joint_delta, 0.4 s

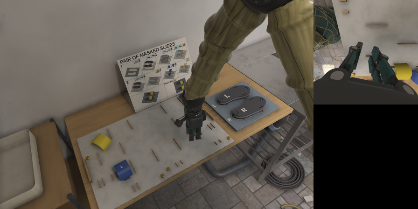R joints 147 5 -24 129 15 -22 -72, 519 -424 86, -5 -3 -100, 58 -82 0, 28. Torso joints 650. Base. Camera 392 133 853, 33 -62 -71, -91 -41 -7

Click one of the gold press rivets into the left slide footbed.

R495432614496566506586500 T501 B500500500
